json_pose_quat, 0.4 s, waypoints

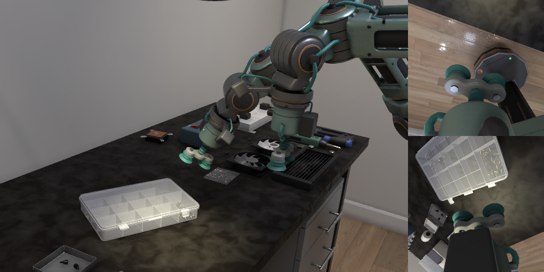R 660 -204 903, 41 -22 -89, -91 -13 -38, 40. L 560 22 996, 0 -2 -100, -65 -76 1, 40. Camera 873 689 1297, -23 -91 -34, -97 22 7
{"right": {"position": [0.660, -0.204, 0.903], "rotation": [0.058, -0.717, 0.656, -0.229], "gripper": 0.040}, "left": {"position": [0.560, 0.022, 0.996], "rotation": [0.008, 0.937, -0.348, 0.004], "gripper": 0.040}}

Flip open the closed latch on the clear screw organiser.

{"right": {"position": [0.694, -0.178, 0.833], "rotation": [0.076, -0.712, 0.630, -0.302]}, "left": {"position": [0.560, 0.021, 0.996]}}
